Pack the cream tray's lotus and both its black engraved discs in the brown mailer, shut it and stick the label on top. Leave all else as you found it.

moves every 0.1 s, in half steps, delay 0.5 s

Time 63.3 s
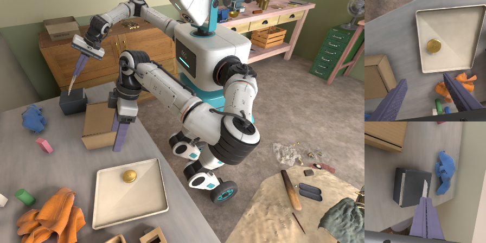C542 R374610457440577477429436472000e442555542 L449613355463592488531500405080e531572318

R567486424500504500500e489458433
R569496422500506500500
R570502420500506500500
R570504420500504500500
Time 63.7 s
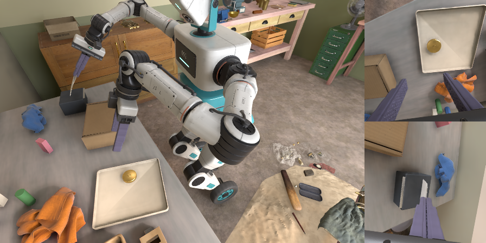C542 R377608453440577477428436472000e442554540 L449613355463592488531500405080e531572318

R570508420500504500500e499474409
R567514422498504500500e503478405
R563526427498504500500
R557538438500504500500
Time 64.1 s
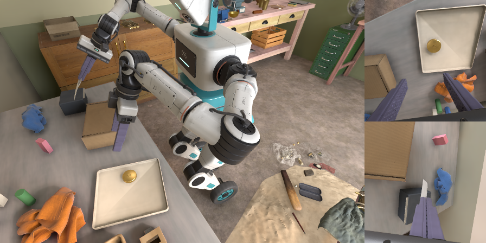C542 R391605438439577479428436475000e439545526 L449613355463592488531500405080e531572318

R541542462
R526540488
R524540504
R527538506
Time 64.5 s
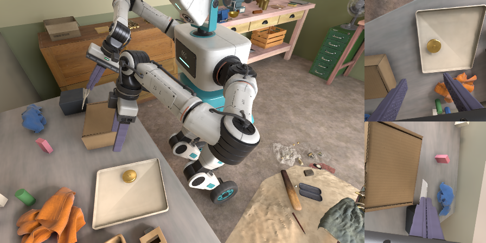C542 R407607420438576481427435478000e439540506 L449614355463592488531500405080e531572318

R527540506
R523542508
R517544505e497512483
R512544504500500498531e497514483
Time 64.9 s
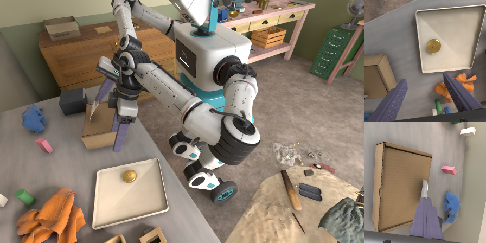C542 R416615412438576483427435479000e439541492 L449613355463592488531500405080e531572318

R506528501
hold
hold
hold
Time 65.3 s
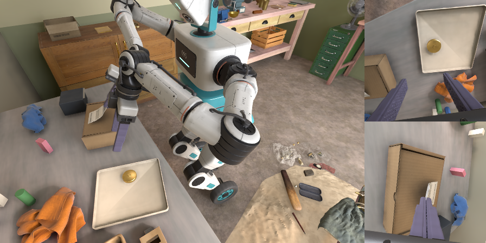C542 R422626413438576483427435479000e437545488 L449613355463592488531500405080e531572318

hold
R502498500
R512494504501500494500
R521488507504500488500
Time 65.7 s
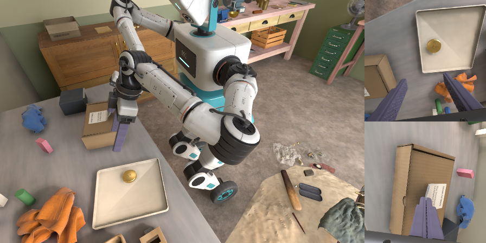C542 R423630413438577483426436479000e437546487 L449613355463592488531500405080e531572318

R531484509505500481500
R535482510506502475500
R523488506505500483500
hold
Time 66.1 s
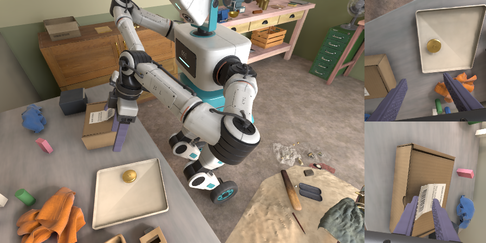C542 R423630414438577483426436479031e437546487 L449613355463592488531500405080e531572318

R500500500500500498500
hold
hold
R488506496504500487500
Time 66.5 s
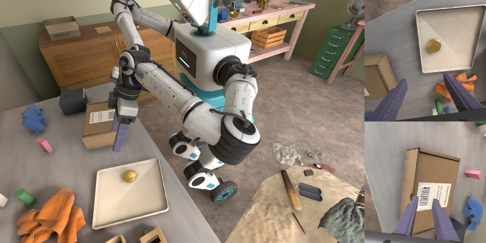C542 R429627415449585486418447477031e437545491 L449613355463592488531500405080e531572318

R477514494508500473497
R473516494509500469500
R475514492509500469500
R475514492509500469500
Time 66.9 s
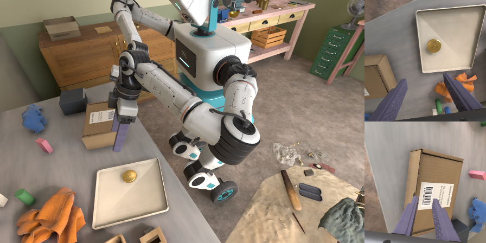C542 R430626416452587486417450476031e437545491 L449613355463592488531500405080e531572318

R475514494507500469500
R475514494507500471500
R477516494506500473500
R487526496505500483500
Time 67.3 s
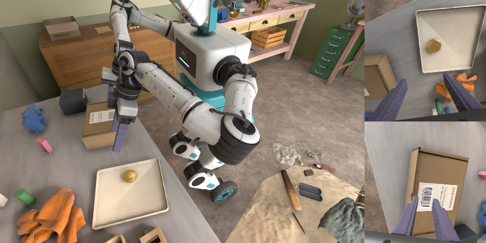C542 R427629415467594491410465474031e434549493 L449613355463592488531500405080e531572318

R496532497
R500522498
R500508500
R498498500
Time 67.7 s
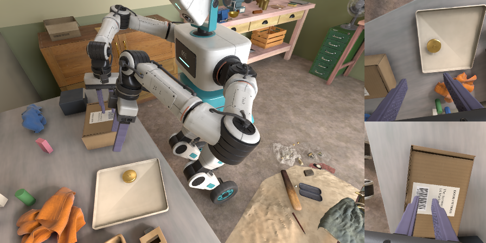C542 R421632413490599497404490473028e432557490 L449613355463592488531500405080e531572318

R492488499
R465486490
R442492484
R455510489
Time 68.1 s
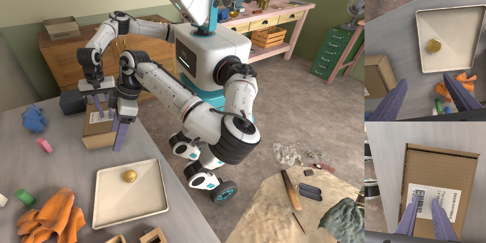C542 R419636412497600499404497473028e431561487 L450613355463592488531500405080e531572318

R483520495
R498516498
hold
hold
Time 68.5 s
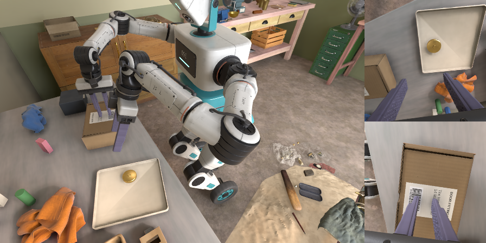C542 R416634412497600499404497473028e431561486 L450613355463592488531500405080e531572318

R500490500
R502468502500500498511
R513444518e505464521
R528434537500500500527
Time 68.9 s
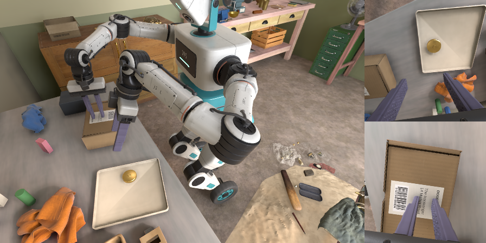C542 R410636410497600499404497473028e432563483 L450613355463592488531500405080e531572318

R538436553
R543442562500500500518
R546444566
R546446564500500498509
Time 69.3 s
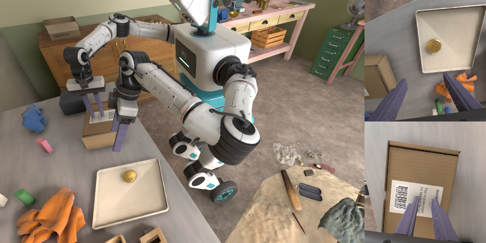C542 R410633410498600500404498473028e432562483 L449614355463592488531500405080e531572318

R538456553
R526468537
R515484521
hold
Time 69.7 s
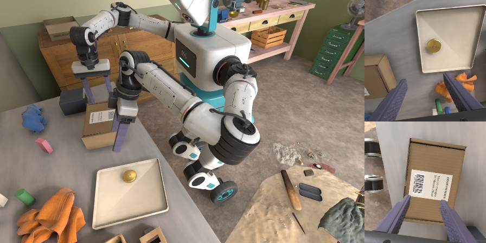C542 R418619421497600499404497473071e432553495 L449613355463592488531500405080e531572318

hold
hold
hold
hold
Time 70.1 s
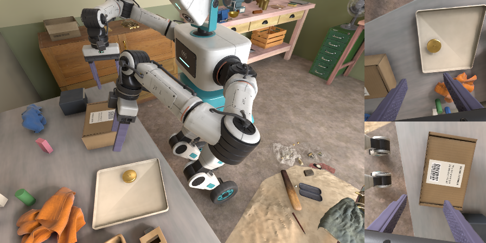C542 R426610432497600499404497473080e434548507 L449613355463592488531500405080e531572318

hold
hold
hold
hold
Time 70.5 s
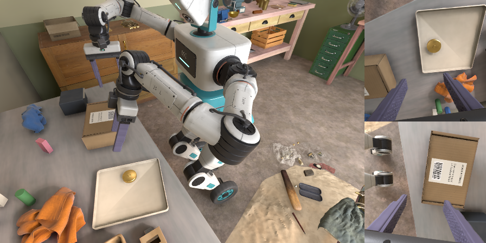C542 R426609433498600499404498473080e434548508 L449613355463592488531500405080e531572318

hold
hold
hold
hold
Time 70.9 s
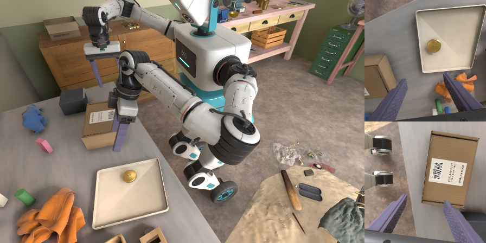C542 R426609433498600499404498473080e434548508 L449613355463592488531500405080e531572318

hold
hold
hold
hold
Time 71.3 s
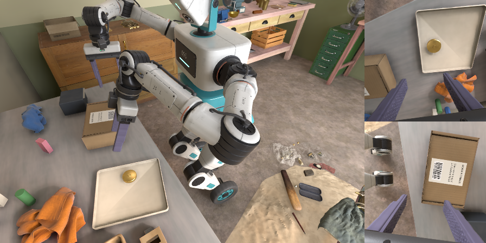C542 R426609433498600499404498473080e434548508 L449613355463592488531500405080e531572318

done
